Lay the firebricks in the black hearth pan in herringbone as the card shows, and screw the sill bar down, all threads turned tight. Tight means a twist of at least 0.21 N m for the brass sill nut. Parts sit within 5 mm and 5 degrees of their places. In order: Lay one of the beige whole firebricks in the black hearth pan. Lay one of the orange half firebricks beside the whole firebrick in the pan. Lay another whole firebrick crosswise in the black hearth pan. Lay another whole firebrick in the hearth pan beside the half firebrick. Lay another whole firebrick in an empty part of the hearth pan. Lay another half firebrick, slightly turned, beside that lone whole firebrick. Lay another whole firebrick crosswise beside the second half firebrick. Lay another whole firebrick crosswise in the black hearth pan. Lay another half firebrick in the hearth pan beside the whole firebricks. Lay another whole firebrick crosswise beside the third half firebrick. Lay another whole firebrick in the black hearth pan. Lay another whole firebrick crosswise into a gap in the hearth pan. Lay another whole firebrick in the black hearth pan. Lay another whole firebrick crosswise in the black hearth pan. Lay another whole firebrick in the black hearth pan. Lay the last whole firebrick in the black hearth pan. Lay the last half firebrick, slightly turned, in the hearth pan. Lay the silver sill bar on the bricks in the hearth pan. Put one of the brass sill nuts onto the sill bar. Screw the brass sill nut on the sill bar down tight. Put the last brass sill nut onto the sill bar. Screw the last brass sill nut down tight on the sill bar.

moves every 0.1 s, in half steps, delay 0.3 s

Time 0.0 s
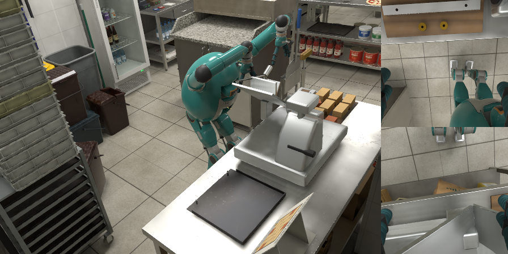C534 R556732690500600501574500567126t500425646i512574647m488574647e495688650 L616720743500600500426500433126t500575645i512426647m488426647e633687811

hold
R490500495 L506500500498494500500
R473500488 L516500503498486498500
R449500479 L530502506496474498500
R428500468 L544502507492462498500
R414500463 L554502507490454495500
R410500461e398518494 L558502507490450493500
R410498461e396518502 L560504508490450493500
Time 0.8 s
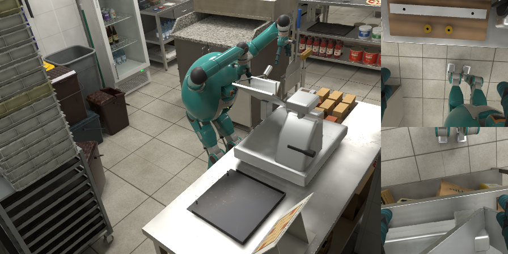C534 R546732685500600500574499567126t500425646i512574647m488574647e484690647 L623720744502600497440499420126t500575645i512426647m488426647e633690815

R412498461e399524508 L560504510490450495500
R412500461e401528514 L560502510490450495500
R410500461 L560502508490450493500
R412500459 L560502508490448493500
R412502459 L560504508490448493500
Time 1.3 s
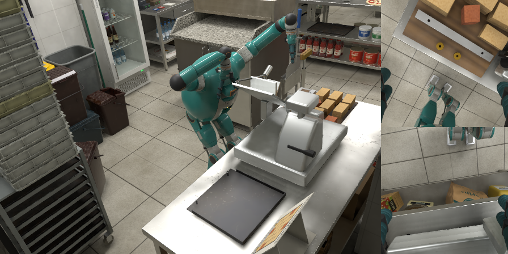C534 R521732675500600501574499567126t500425646i512574647m488574647e455697648 L639721747510599490484492402126t500575645i512426647m488426647e633694821

R412498461 L560502508490450493500
R414498463 L560502508490450493500
R428500468 L558504507490448493500
R447500475 L558504507488450495500
R469500484 L560502508490452495500
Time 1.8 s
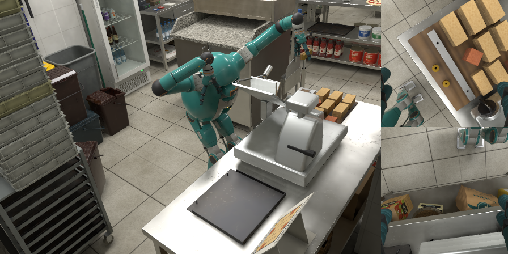C534 R496732664500600501574499567126t500425646i512574647m488574647e429706659 L656721749521597488531482407126t500575645i512426647m488426647e634696823

R488500495 L556502507492452494500
L546502505492460496500
L532502504494472496500
L518502503496484498500
hold
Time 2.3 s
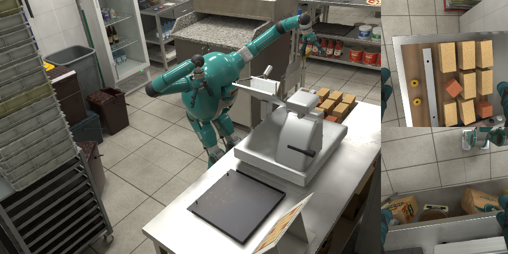C534 R489732660500600501574499567126t500425646i512574647m488574647e423709664 L671722750530595491567472431126t500575645i512426647m488426647e635697821

L502500500
hold
Lt500499500i500501500m500501500
L497506490t500491500i500509500m500509500
L494516474502500502500t500488500i500512500m500512500
L491530451502498506500t500489500i500511500m500511500
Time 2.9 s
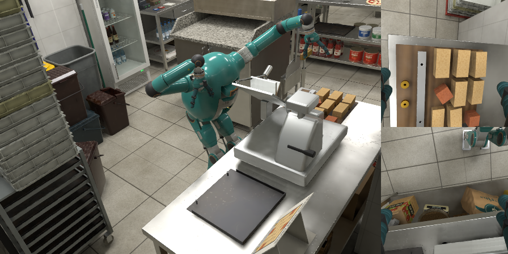C534 R489732660500600501574500567126t500425646i512574647m488574647e423709664 L674722751531595492572471437126t500575645i512426647m488426647e635697821

L488544431502498508500t500491500i500511500m500511500
L487550421503498510500t500493500i500511500m500511500
L485552419503498510500t500494500i500511500m500511500
L485554417501498510500t500494500i500511500m500511500e506496430
L485554417501498510500t500494500i500511500m500511500
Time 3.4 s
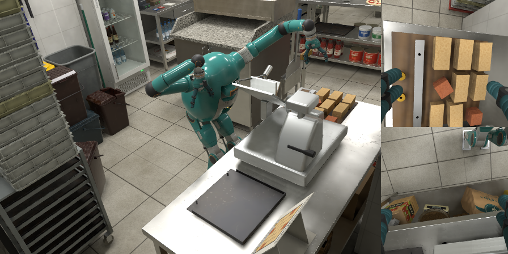C534 R489732660500600500574500567126t500425646i512574647m488574647e423709664 L671732737526596494574476437099t500560646i512443647m488443647e638696810

L485552417501498512500t500493500i500511500m500511500
L485552419501498512500t500492500i500504500m500504500
L485554419501498510500t500491500i500504500m500504500
L485554417501498510500t500491500
L485554417501498510500t500500499i500504500m500504500
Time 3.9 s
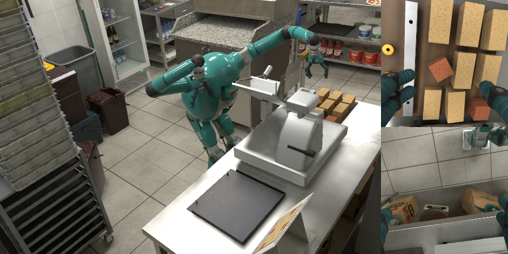C534 R489732660500600500574500567126t500425646i512574647m488574647e423709664 L667747714515599497578486439075t500550646i512458647m488458647e639697788

L485554417501498510500t500492499i500511499m500511499
L485552419501498510500t500497500i500501500m500501500
L485552421499498510500t500489499i500506499m500506499
L488544433500500508500t500500501i500495500m500495500
L491532449500500506500t500501500
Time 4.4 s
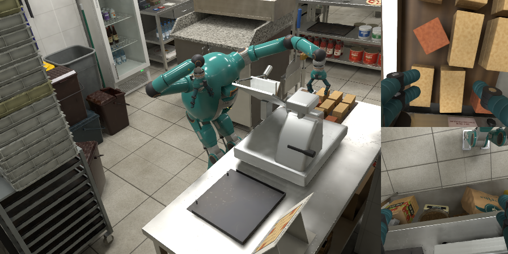C534 R489732660500600500574500567126t500425646i512574647m488574647e423709664 L662762691505600500580496440058t500541645i512465646m488465646e636706762

L494518470t500504500
L499508488500500500500
hold
hold
L500502500
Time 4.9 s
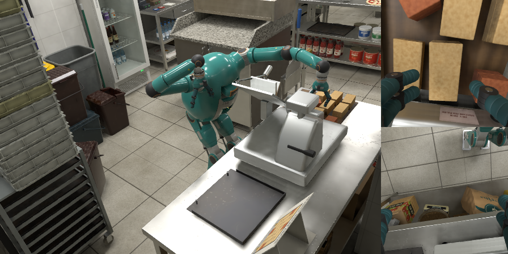C534 R489732660500600500574500567126t500425646i512574647m488574647e424709663 L660769679500600500580500440063t500540645i512461646m488461646e629714747

L498516498
L496534496
L494548494
L494556494
L496552496
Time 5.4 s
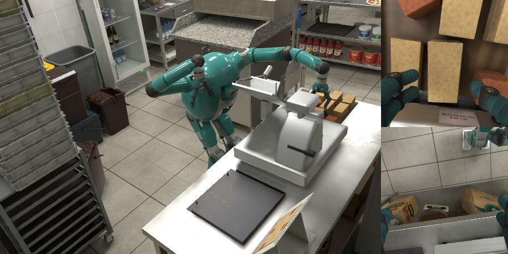C534 R489732660500600501574500567126t500425646i512574647m488574647e423709664 L659773679500600500580500440063t500541645i512461646m488461646e630715747

L498538498
L500522500
L500510500t500496500i500504500m500504500
L500504500t500495500i500505500m500505500
L500504500t500491500i500509500m500509500
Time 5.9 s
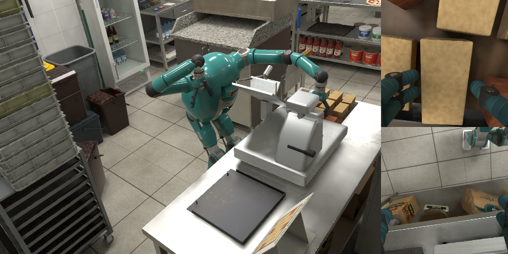C534 R489732660500600501574500567126t500425646i512574647m488574647e423709664 L659785678500600500580500440063t500541645i512461646m488461646e631721747

Lt500495500i500505500m500505500
Lt500495500i500501500m500501500
Lt500495499i500504499m500504499
Lt500484496i500512498m500512498
Lt500475492i500521495m500520495
L500496500t500473491i500522495m500522495
L500476500t500472491i500523494m500523494
L498454504
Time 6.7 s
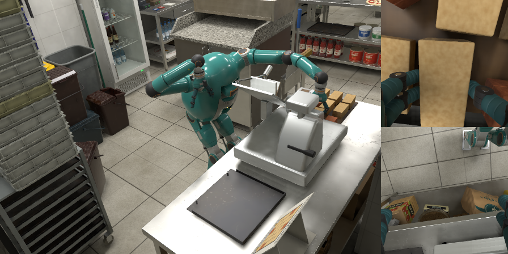C534 R489732660500600501574500567126t500425646i512574647m488574647e423709664 L659786678500600500580500440050t500533645i512466646m488467646e631721747

L495444524500498498500
L489448549m500522495e528448564
L485462579500498500500e540446595
L478476601500496502500e541456615
L475486615e537470624
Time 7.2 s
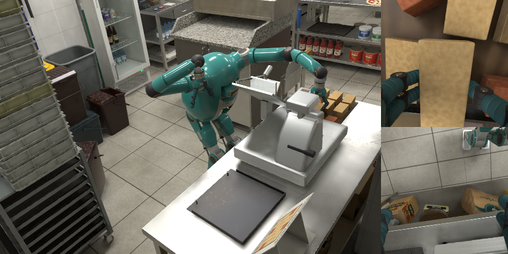C534 R489732660500600501574500567126t500425646i512574647m488574647e423709664 L657775683501600500581499441049t500533645i512467646m488467646e634713755

L475480621500498500500e526474628
L472482625502496500500t500474492i500522495e514478627
L472482625e504486626
L474484627502496502500e494492626
L476482627
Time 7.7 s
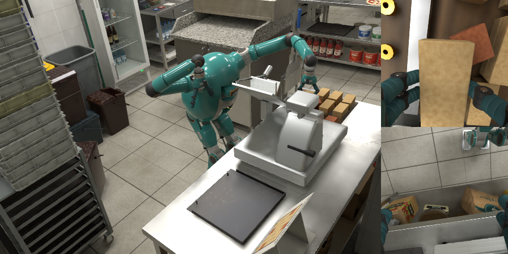C534 R489732660500600501574500567126t500425646i512574647m488574647e423709664 L651770714501600499582499443049t500533645i512467646m488467646e642704789

L474482625502498502500
L474484625502496502500
L476482625
L476482627502496502500
L474482627
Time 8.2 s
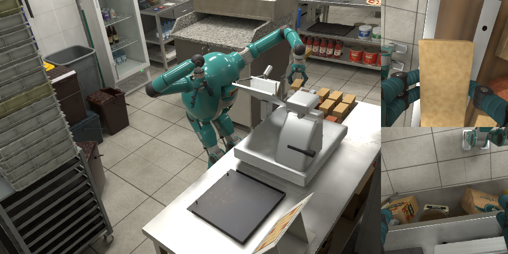C534 R489732660500600501574500567126t500425646i512574647m488574647e423709664 L643766749501600500584499446049t500533645i512467646m488467646e637705824

L474482627500498500500e427550610
L476482625500498500500e422560597
L479484621502496502500e412550589
L482488599e418522565
L486490571e435504542
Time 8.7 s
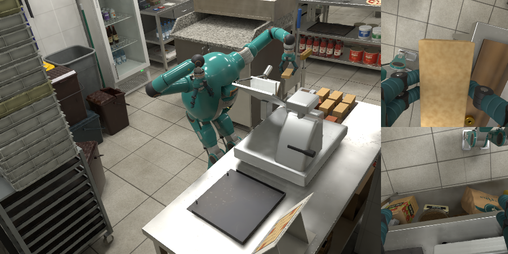C534 R489732660500600501574500567126t500425646i512574647m488574647e423709664 L636761783501600499586499448049t500533645i512467646m488467646e619718855

L494492540e463498522
hold
hold
hold
Li500521495m500521495
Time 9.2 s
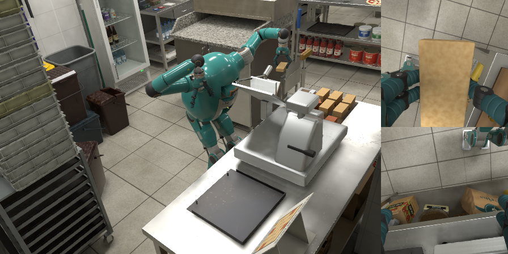C534 R489732660500600501574500567126t500425646i512574647m488574647e423709664 L633759800500600500586500449049t500533645i512467646m488467646e604721866

hold
B500498500
B501497501
B501495501
B501493501
B501492501
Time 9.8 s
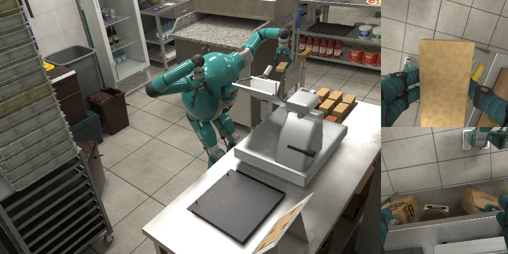C534 R488732660500600500574500567126t500425646i512574647m488574647e423709663 L633759800500600500586500450049t500533645i512467646m488467646e604721865

B501491501
B501489502
B502488502
B502486502
B502485502
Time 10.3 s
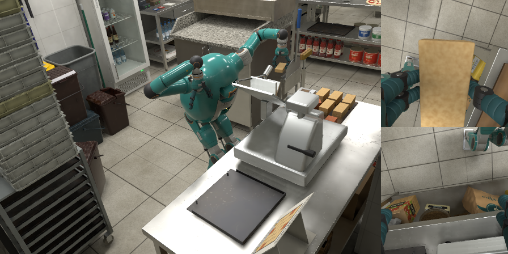C534 R486732656500600500574500568126t500425646i512574647m488574647e421709659 L630759797500600500587500450049t500533645i512467646m488467646e600721862

B503483503
B503482503
B503481503
B503479504
B503478504
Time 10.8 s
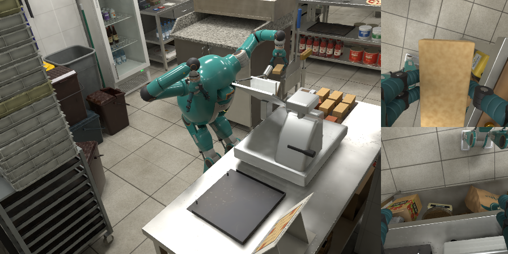C534 R481732649500600500573500568126t500425646i512574647m488574647e416709651 L624759791500600500587500451049t500533645i512467646m488467646e594721856

B503477504
B504476504
B504474504
B504473504
B504472504
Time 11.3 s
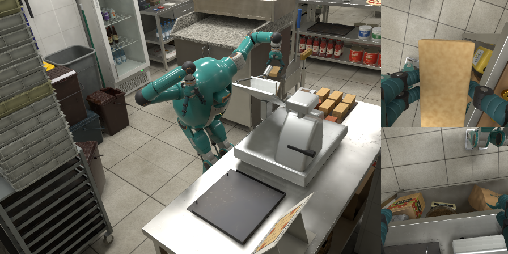C534 R475732639500600500572500569126t500425646i512574647m488574647e410709640 L615759783500600500588500452049t500533645i512467646m488467646e585721848

B505471505
B505470505
B505469505
B505468505
B505467506
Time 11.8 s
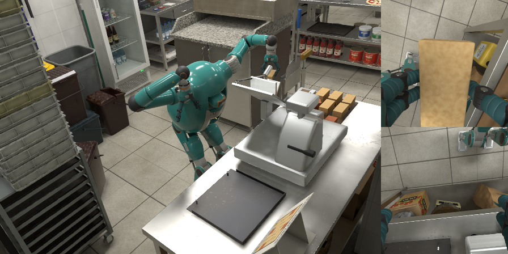C534 R468732626500600500571500571126t500425646i512574647m488574647e403709626 L605759772500600500589500454049t500533645i512467646m488467646e574721837

B505466506
B505465505
B505464505
B505464506
B506463506
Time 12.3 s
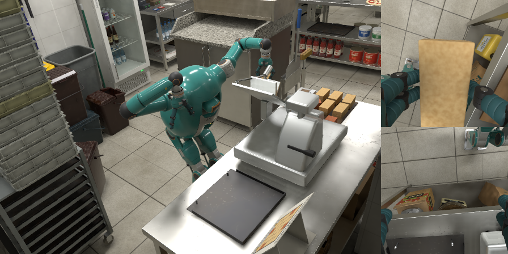C534 R459732610500600500569500572126t500425646i512574647m488574647e394709609 L594759759500600500590500456049t500533645i512467646m488467646e560721823

B506463506
B506462506
B506461507
B506461507
B506461506
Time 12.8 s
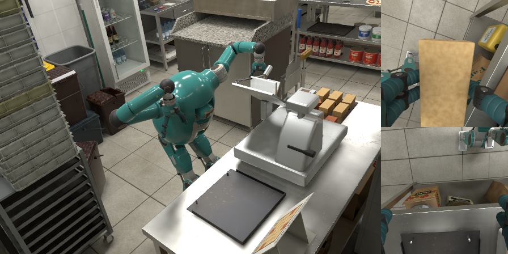C534 R450732593500600501568500574126t500425646i512574647m488574647e385709590 L581759745500600500591500458049t500533645i512467646m488467646e546721808

B506460506
B506460507
B506460507
B506460506
B506460506
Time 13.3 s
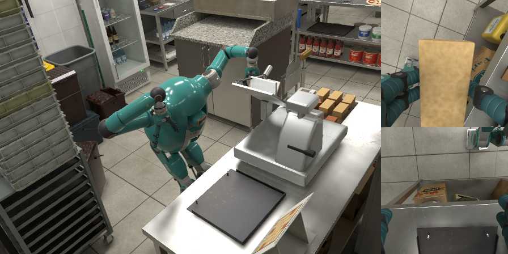C534 R440732574500600500566500575126t500425646i512574647m488574647e375709570 L568759730500600500592500460049t500533645i512467646m488467646e531721792

B506459507
B506459507
B507460506
B507460506
B506460507
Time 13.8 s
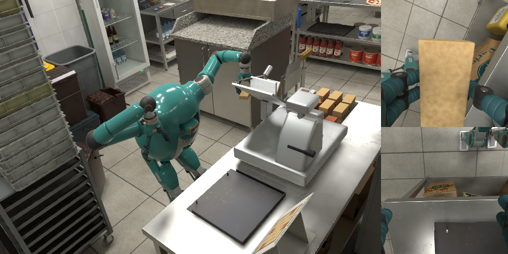C534 R431732555500600500564500577126t500425646i512574647m488574647e366709549 L554759713500600500593500462049t500533645i512467646m488467646e517721775

B506460507
B506460506
B506461506
B506461506
B506462507
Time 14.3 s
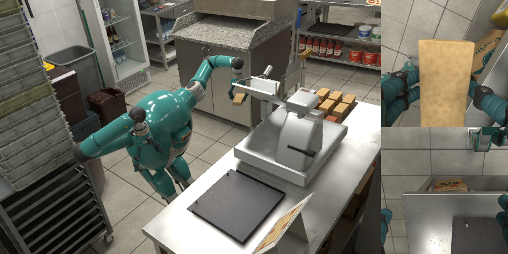C534 R423732535500600500562500579126t500425646i512574647m488574647e358709527 L542759697500600500594500465049t500533645i512467646m488467646e503721757

B506462506
B505463506
B505463506
B506464506
B506465506
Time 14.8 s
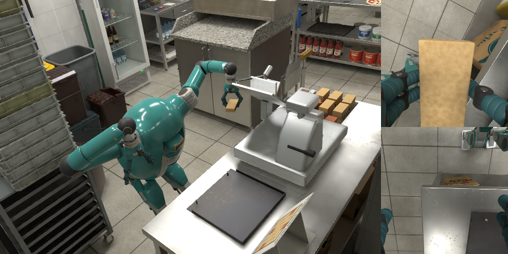C534 R415732516500600501560500580126t500425646i512574647m488574647e350709507 L530759681500600500594500467049t500533645i512467646m488467646e490721740

B505466506
B505467505
B505467505
B505468505
B504469505
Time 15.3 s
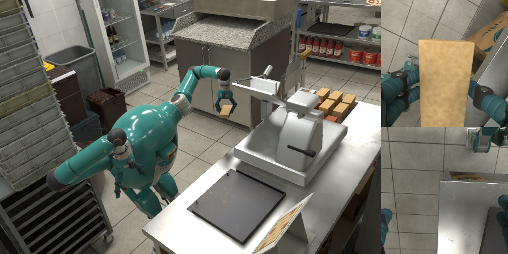C534 R408732499500600500558500581126t500425646i512574647m488574647e344709488 L520759666500600500595500469049t500533645i512467646m488467646e478721725

B504470505
B504472505
B504473504
B504474504
B504475504
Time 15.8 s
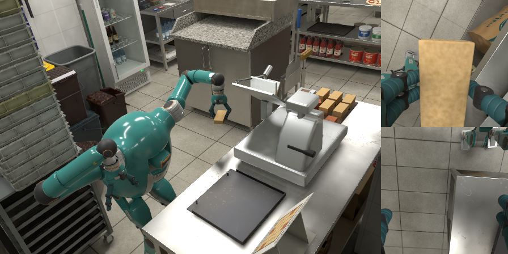C534 R403732484500600500557500582126t500425646i512574647m488574647e339709472 L511759653500600500596500471049t500533645i512467646m488467646e468721711

B504476504
B504477504
B503478504
B503480503
B503481503
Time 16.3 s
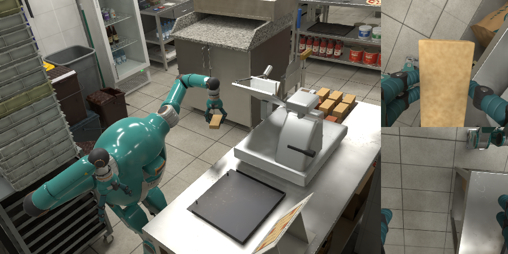C534 R399732471500600500555500583126t500425646i512574647m488574647e335709458 L504759642500600500596500472049t500533645i512467646m488467646e460721699

B503483503
B502484503
B502486502
B502487502
B502488502
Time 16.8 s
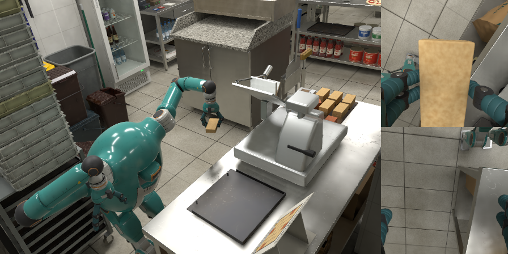C534 R396732462500600501554500584126t500425646i512574647m488574647e332709448 L499759634500600500596500473049t500533645i512467646m488467646e455721691

B501490502
Lt500475493 B501491501
B501493501
B501494501
B501496501
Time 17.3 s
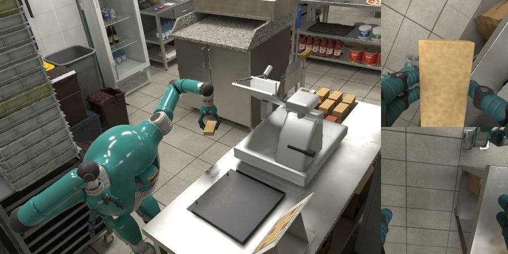C534 R394732456500600501554500584126t500425646i512574647m488574647e330709442 L496759629500600500597500474049t500533645i512467646m488467646e451721685

B501498500
hold
L500498502
hold
hold
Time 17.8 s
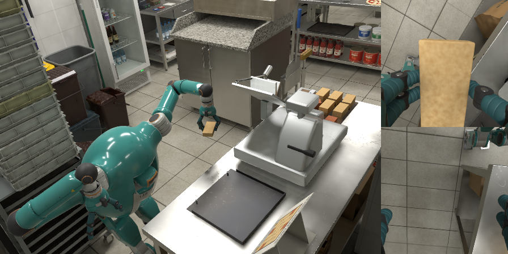C534 R393732455500600501554500584126t500425646i512574647m488574647e330709440 L496759627500600500597500474049t500533645i512467646m488467646e451721684

hold
L503496478500502500500e516482493
L509496450500504500500e539466484
L517496419500508500500
L522494393500512500500
L527494379500514500500
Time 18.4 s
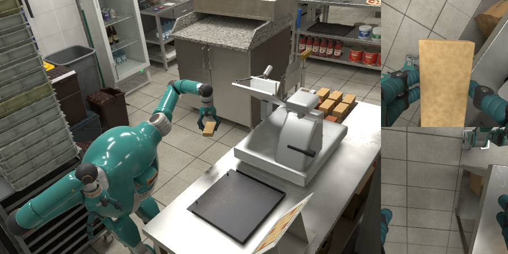C534 R393732455500600500554500584126t500425646i512574647m488574647e330709440 L496759624500600500596500473049t500533645i512467646m488467646e454717682

L530496376500514500500
L528498373500516500500
L528498373498516498500
L530500376498514498500e583478393
L530502376498514500500
